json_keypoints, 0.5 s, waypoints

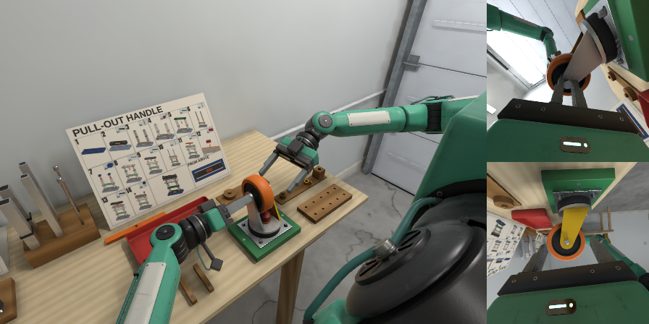R 490 -21 135, -7 89 -44, -99 -11 -7, 86. L 493 90 124, -1 -100 2, 69 -2 -72, 16. Base. Camera 103 403 598, 64 -51 -58, -64 -77 -2
{"right": {"points": [498.7, -128.3, 188.8, 543.2, -15.3, 139.1, 437.7, -27.0, 131.8]}, "left": {"points": [493.9, 209.8, 122.0, 505.0, 89.4, 111.6, 480.0, 90.2, 137.4]}, "base": [0.0, 0.0, 0.000]}

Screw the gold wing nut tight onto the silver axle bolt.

{"right": {"points": [518.6, -150.6, 192.6, 533.5, -42.3, 126.1, 454.3, -78.8, 108.4]}, "left": {"points": [493.7, 209.8, 122.1, 499.2, 89.6, 117.6, 485.3, 90.1, 132.0]}, "base": [0.0, -1.0, 0.000]}
